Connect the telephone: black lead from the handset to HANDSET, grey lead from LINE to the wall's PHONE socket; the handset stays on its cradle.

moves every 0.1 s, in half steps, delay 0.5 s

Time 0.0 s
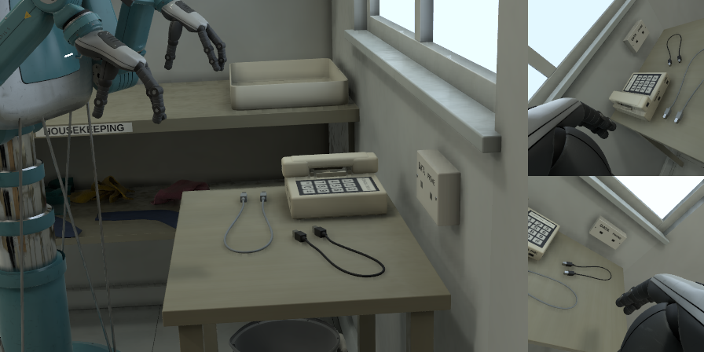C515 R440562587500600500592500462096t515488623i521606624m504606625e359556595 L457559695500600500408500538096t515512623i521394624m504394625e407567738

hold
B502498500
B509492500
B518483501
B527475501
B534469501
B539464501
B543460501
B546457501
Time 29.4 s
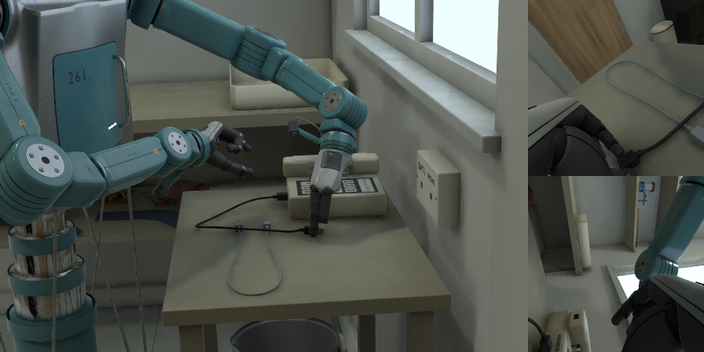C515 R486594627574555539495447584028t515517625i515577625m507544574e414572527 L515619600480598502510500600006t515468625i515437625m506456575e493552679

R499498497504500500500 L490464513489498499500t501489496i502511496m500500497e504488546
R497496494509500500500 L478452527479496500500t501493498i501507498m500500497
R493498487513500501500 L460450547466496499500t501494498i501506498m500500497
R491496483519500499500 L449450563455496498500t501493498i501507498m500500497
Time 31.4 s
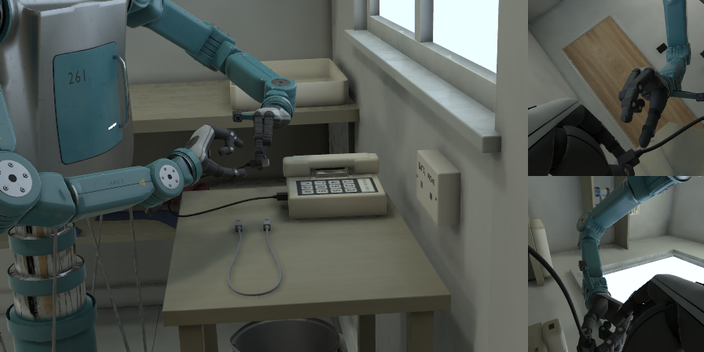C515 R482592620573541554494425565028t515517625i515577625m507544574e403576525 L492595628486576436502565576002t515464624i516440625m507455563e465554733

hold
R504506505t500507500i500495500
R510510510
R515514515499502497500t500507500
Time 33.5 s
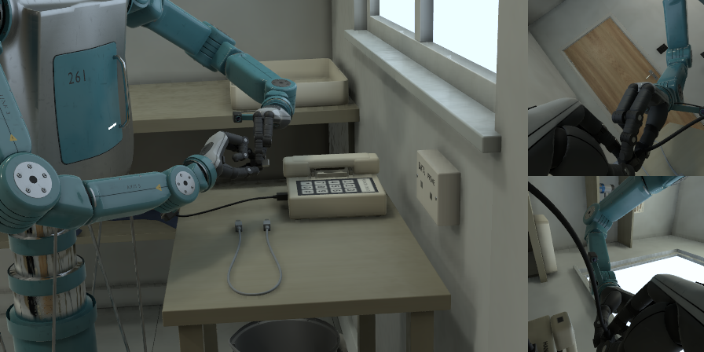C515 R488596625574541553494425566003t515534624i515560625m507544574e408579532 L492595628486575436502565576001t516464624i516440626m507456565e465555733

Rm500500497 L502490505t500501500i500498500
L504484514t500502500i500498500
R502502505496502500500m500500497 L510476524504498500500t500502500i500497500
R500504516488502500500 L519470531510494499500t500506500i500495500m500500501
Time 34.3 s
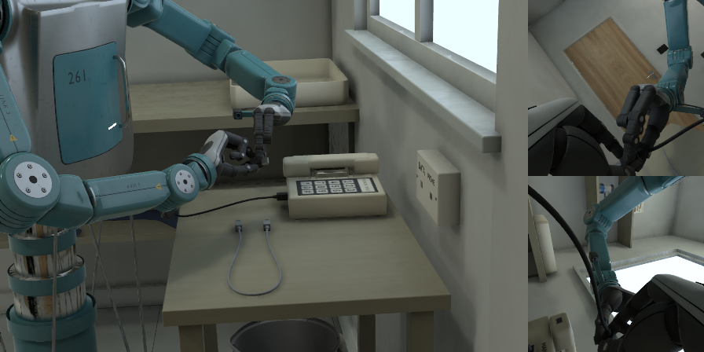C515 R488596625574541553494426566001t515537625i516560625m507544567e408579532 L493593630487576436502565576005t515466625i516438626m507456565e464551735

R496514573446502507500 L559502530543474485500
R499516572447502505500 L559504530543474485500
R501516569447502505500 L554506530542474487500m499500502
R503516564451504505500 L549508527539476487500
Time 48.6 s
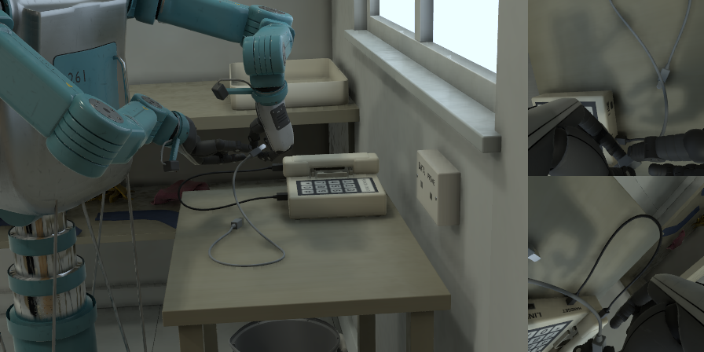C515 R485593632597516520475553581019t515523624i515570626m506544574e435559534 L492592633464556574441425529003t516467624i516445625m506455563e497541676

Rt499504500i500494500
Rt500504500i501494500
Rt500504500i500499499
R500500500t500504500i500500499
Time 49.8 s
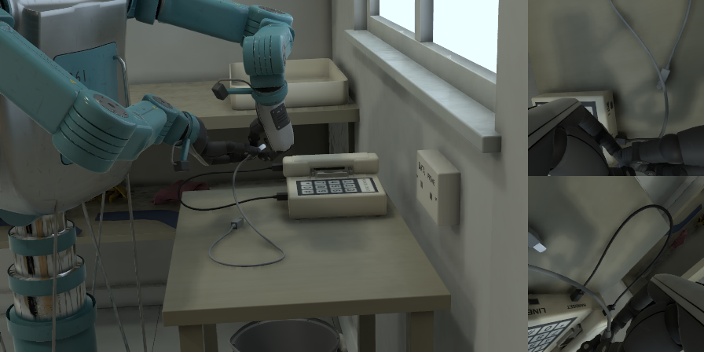C515 R488593633597516520475553581003t515534624i516560626m506544574e437558535 L492592633464556574441425529003t516467624i516444625m506455563e497541676

R499510497505506507500m500500497 L529482473496508495500t500506500i499493500m500500502e507460479
R500520496512512516500m500500497 L542492482491516491500t500511500i499486500e508460493
R502530492520518525500 L553506495488524484500t500515500i499482500m500501507e506472515
R504538489526524531500m500500497 L562514507484532480500t500517500i500481500m500503506
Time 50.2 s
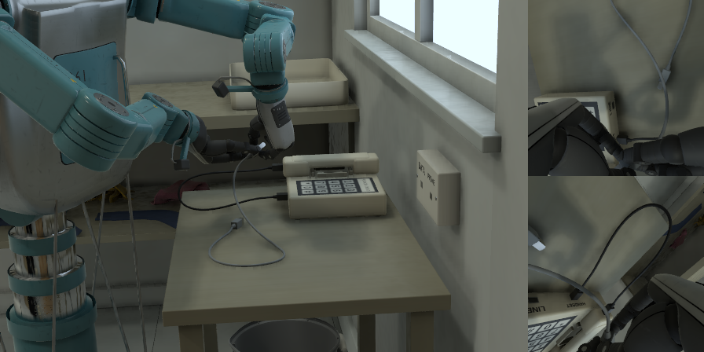C515 R488593633597516520475553581002t515534624i516558625m506544570e437558535 L493590631464556575441425528006t516469624i516442626m506455563e498538675

R503542486530526533500 L564520513482536479500t500518500i500482500m500501508
R503546486529528534500m500500497 L565524515482538479500t500516500i500484500
R503546486529528534500 L566526516482536479500t500509500m500499504
R505544487530526533500 L565524515481534480500t500503500
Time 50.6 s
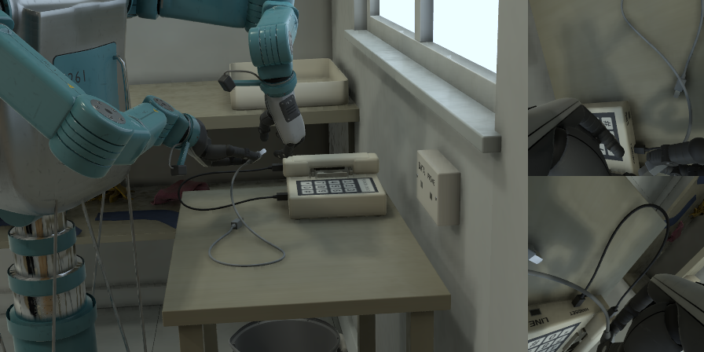C515 R488597631596525514476542587002t515534624i516558626m506544567e434562536 L502589628477562575440431539022t515479624i515430626m506455565e500530673

R510542487527522529500 L558522514483532481500m500500501
R517538491520518522500 L543518510487526486500
R522532494513512514500 L527512508491516491500
R523520497505506507500 L513506505496508495500
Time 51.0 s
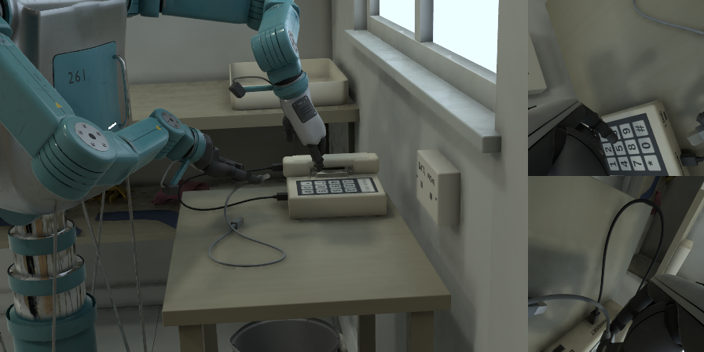C515 R488607628588547503488517598002t515534624i516558626m506544564e426570537 L517594630507573568444447563051t515498624i515409626m506456573e500530684

R517512498
R509506500
hold
hold
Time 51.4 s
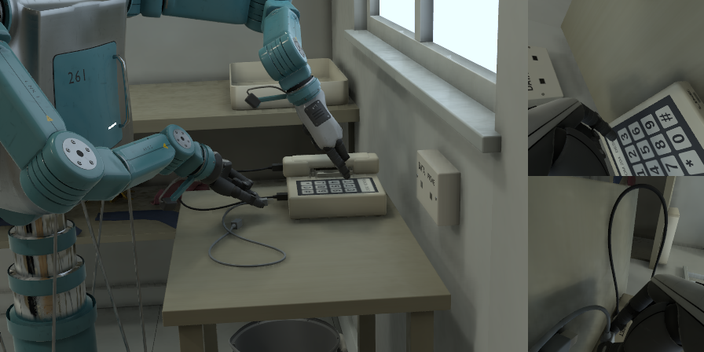C515 R491616626579561500500501600002t515534624i516558626m507544564e423574538 L527598632526577558452459577052t515498624i515408626m506456574e499531693

hold
R503496499504502505500 L520500502495504504500
R507494499505502507500 L544498504490508513500
R509496500503502506500 L573502509486514522500
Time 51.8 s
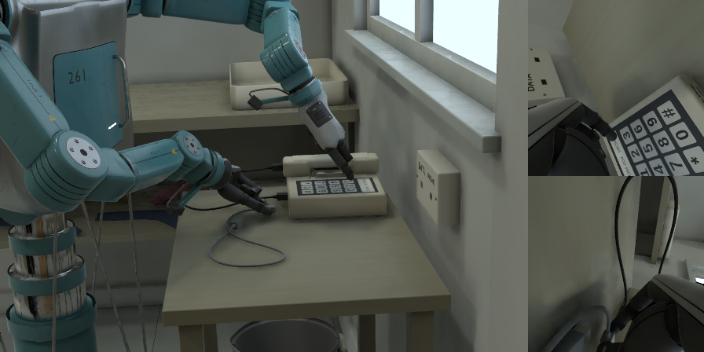C515 R494618626578562499500501600002t515534624i516558626m507544564e424573540 L528599633528578557453460578052t515498624i515408626m506456574e498531694

R509500500 L593508510480518528500
R512500500 L588520510479518525500e501506494
R513500501 L570532507482514520500e502514480
R511500501 L541542504490510510500
R509500500 L517546503495504504500
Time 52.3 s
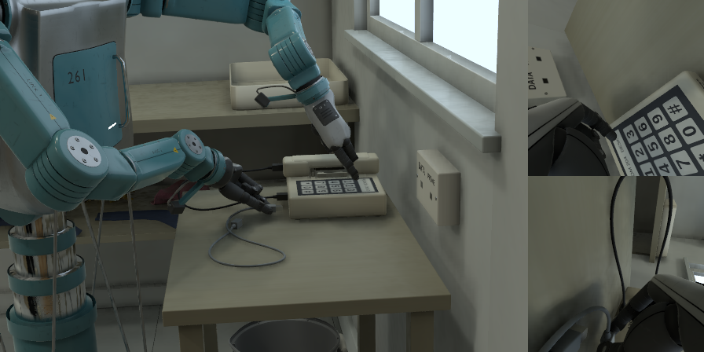C515 R495617625576564500501498600002t515534624i516558626m507544564e425572539 L534599633525582552459460582052t515498624i515408626m506456574e498530696

R507500499 L503538502
R507498499 L500526500
R507498499 L500512500
hold
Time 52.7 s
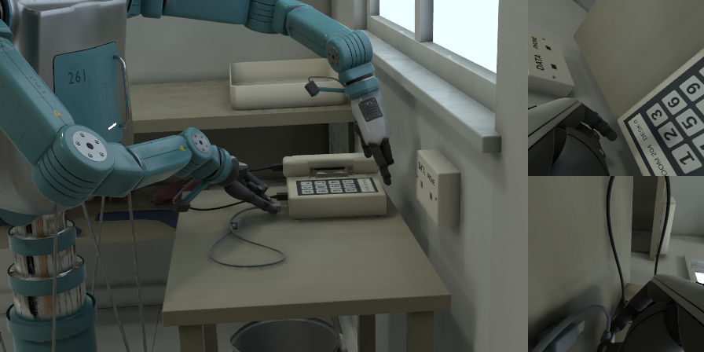C515 R497617626576565500502498600002t515534624i516558626m507544564e427571540 L550604634515591538474466591052t515498624i515408626m506456574e498533693

hold
hold
R507500499t502517494i503484493m500501500 L497500501
R512500500t503529488i505472486 L493500501
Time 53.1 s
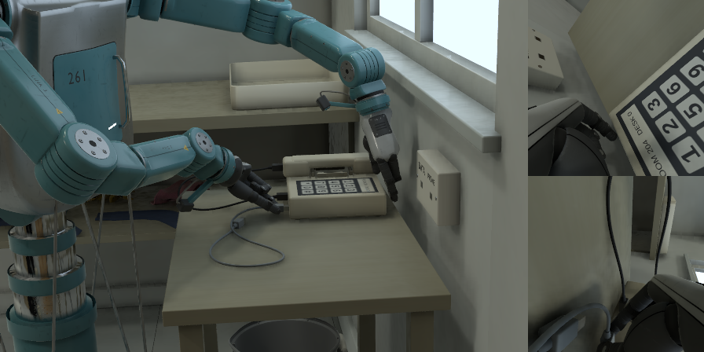C515 R498617626576565500502498600002t516534624i516557626m507544564e428571540 L551611634514592537476467591052t515498624i515408626m506456574e498537691

R519500495500498500500t505539479i508463477 L487502499
R528500490500494500500 L482504499
R531496490500494500500t504539479i507463477m500500499 L479504500
R535494487499494497500 L478506499i502501500
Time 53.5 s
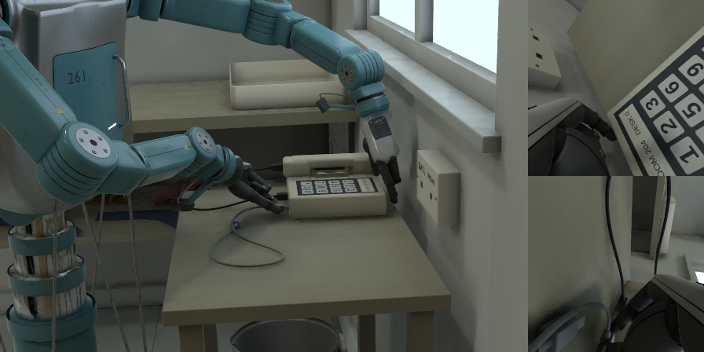C515 R498617626576565500502498600002t516534624i516557625m507544564e428571540 L551611634515592537476467591052t515498624i515408626m506456574e498537692

R533498486 L476506498i505503501
R530500483 L475508495i506505501
R528502486 L476508494i506507502
R526504490 Li507509502
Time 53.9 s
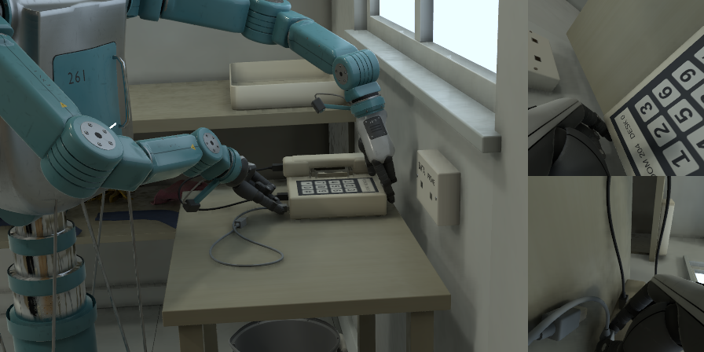C515 R501617625575566503498497600001t518535624i517557625m507545563e431567540 L549611635515592537474467591053t515498624i511406625m506456574e497536694

R524502493 Li508510502
R522500494 Li508511503
R515500494 L487506495i509511503
R509500496499506497500 L493504496i509512503
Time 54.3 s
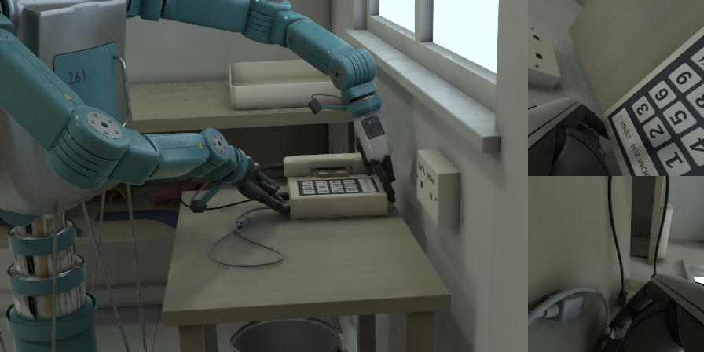C515 R502617625575566505496497600000t519536623i517558625m507545563e433565539 L548611635514592538471468590054t515498624i511403624m506456574e497536695

R509500496 L493504496i510512502
R509500496 L489506499i508511502
hold
hold
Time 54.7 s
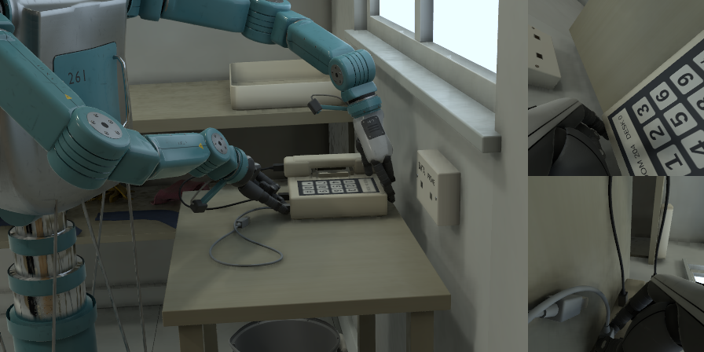C515 R502617625575566505496497600000t519536623i517558625m507545563e433565539 L548611635514592537471468590053t515498624i512405624m506456574e497536694

R505500498t501529486i505470484 L497506501t500502500i506506502
R501502503t500510496i501489496 L504504500t500503500i506504502
R501502503498502499500t500499500i500501500 L505500503
R499500502t500499500 L503496502i504502500
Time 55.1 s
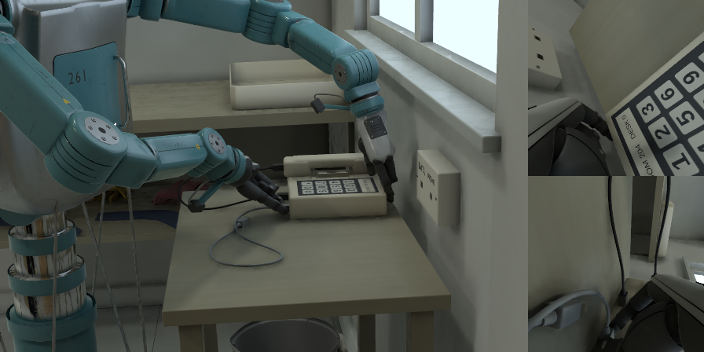C515 R502617625575566504498497600000t519536623i517558625m507545563e432567540 L549611634514592537472468591051t515498624i516409625m506456574e497536693

R497494501t500499500i500502500 L503484502i502501500
R491486500t500499500i500502500 L504470500500504500500i501499500
R482472499t500495500i500505500m500500502 L501458498i499497499
R478460499t498491500i499508500m500501504 L494452499i495495499e504470514
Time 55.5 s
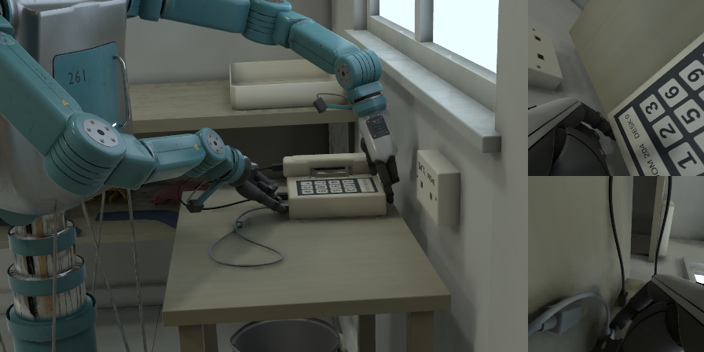C515 R501617625576565503498498600002t518534624i516558625m507545563e431568540 L550611634514592537474467591053t515501624i520410627m506456574e498537692

R478450499t498493501m500500505 L479450500i495496499
R482448499m500498508e508478482 L468454500i495497499
R488456500t498499500m500498506 L468464500
R494468499m500500503 L475476500
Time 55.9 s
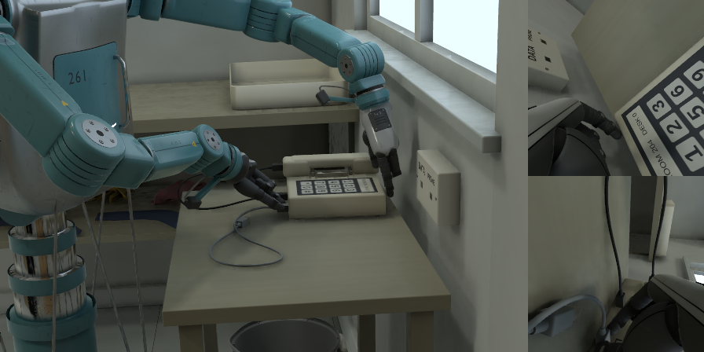C515 R499614626576565502499498600007t518532624i516562626m507545563e430567539 L551605634515592537476467591054t515501624i522410627m506456574e498534693

R498484499m500500502 L487490499
R500494500m500500502
L500500500
hold
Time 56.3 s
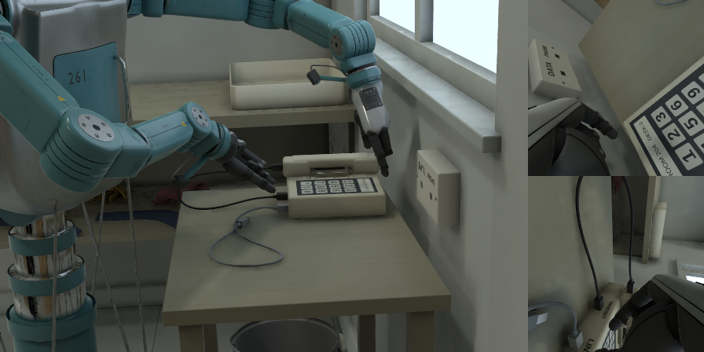C515 R495604625576565502499498600016t516525625i515569626m507543571e432564535 L545596634515592537476467591056t515501624i516406625m506456574e498528698

B500500501
L500500500501500498500 B501497511
B503492528
L502500501500500500500 B505487544
B507484553
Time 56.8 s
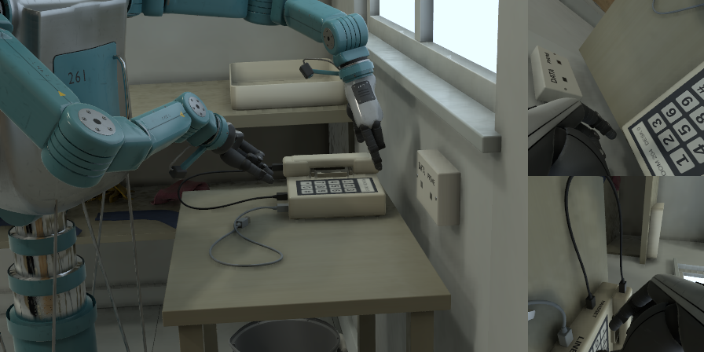C515 R495602625576565502499498600016t515525624i515569626m507544573e432563534 L544594634515592537476467591056t515501624i515406625m506456574e498528699

L500500500 B507484552
B505487542
B503492525
hold
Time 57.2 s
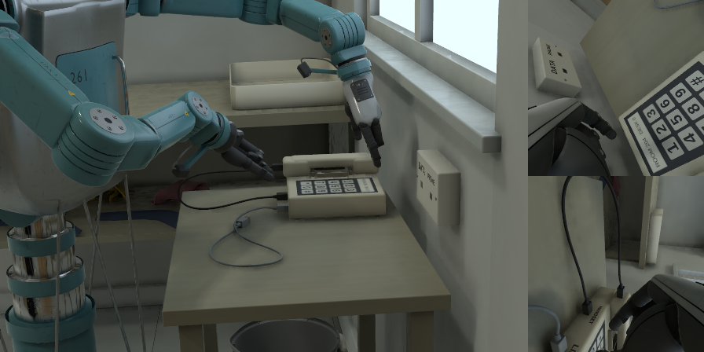C515 R495602630575565508491498600016t515525624i515569626m507544574e439563535 L543594643513592538469467589056t515501624i515406625m506456574e492528704

hold
hold
hold
hold
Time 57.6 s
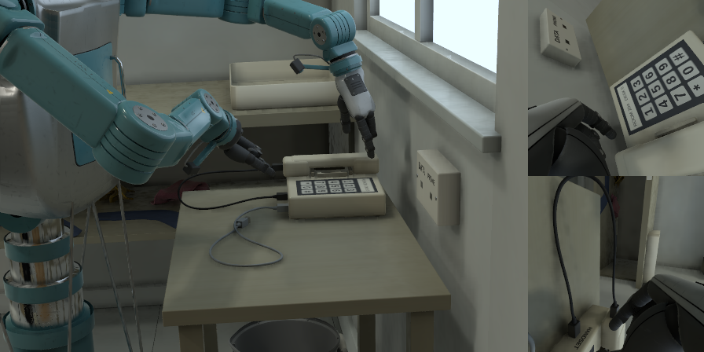C515 R494602638574565517478498598016t515525624i515569626m507544574e451563536 L540594657508592539458467585056t515501624i515406625m506456574e482528711

R500490488505506503500t500495500i500505499 L500500496498496499500t500495500i500506500
R497480476511512509500t500492500i500508499 L500500491497492501500t500489500i500511500
R495466456519520515500i500507500 L502500485496486500500t500488500i500512500
R495456442528528520500 L502500480494480499500t500488500i500512500
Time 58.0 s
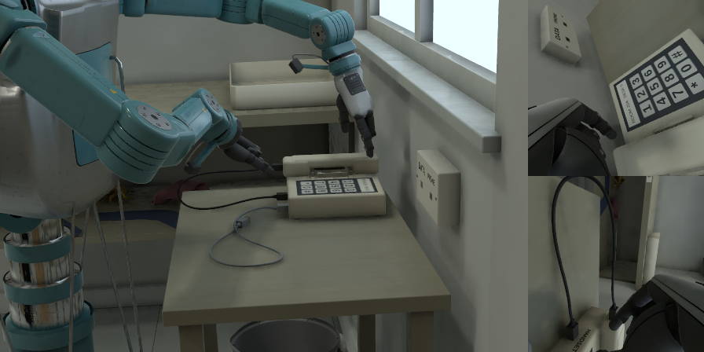C515 R495602638574565517478498598016t515525624i515569626m507544574e451563537 L540594657508592539458467585056t515501624i515406625m506456574e482528711

R495452435533532523500 L502500476492478498500t500489500i500512500
R493454434534534526500 L503498474490476497500t500490500i500512500
R492460436534534526500 L503498474489474499500t500491500i500505500
R492466441534536526500 L500500475491474500500t500492500i500505500
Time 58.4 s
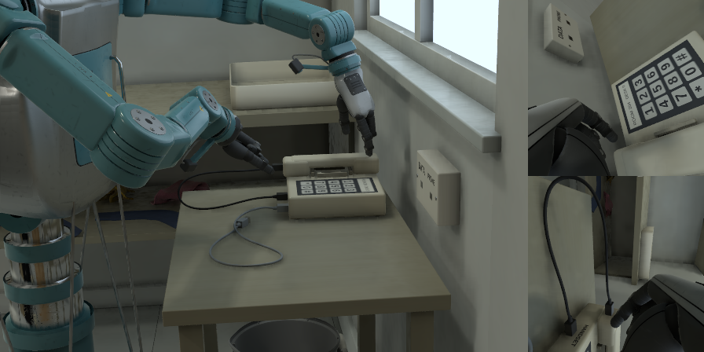C515 R494598633571568517487489599026t515519624i515575625m507544574e448564531 L541594655505592538453469583042t515493624i516415625m506456574e483528710

R493472446534536526500 L500500475492476498500t500498499i500506499
R493476450534536526500 L500500475492476498500t501485496i502520495m500500497
R491484454534536526500 L502500476492476498500t500498500i500501500m499500500
R490490460535534524500 L502500476489476499500t501488498i501509498m500500499
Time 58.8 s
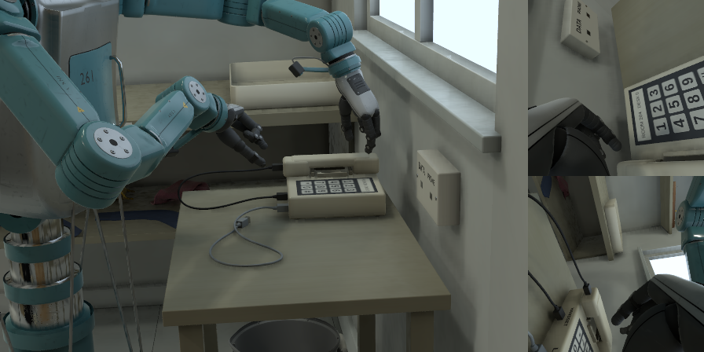C515 R492588619562576518515466593028t515517624i515577625m507544574e436568520 L541594649500595532439475575023t515480624i516428625m506456574e483529708

R488496464535534524500 L503500474489474499500t499505502i498491502m500500502
R489502466534536526500 L502500476492474498500
R489508471534536526500 L502500476492476498500i499492502m500500501
R489514475532536525500 L500500475492476498500e506500485
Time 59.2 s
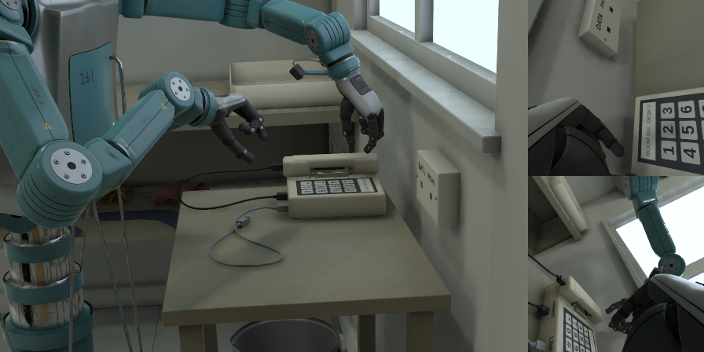C515 R490583609551582524546450574028t515517624i515577625m507544574e424573516 L541594644496596526426479564006t516470623i517441623m506456573e484530705

R487520482532536525500 L502500476492474498500
R487526486534536526500e439528535 L502498476491476500500
R485534490534534526500e436524540 L502500476489476499500
R486540492534534526500e433526550 L500500475490476497500
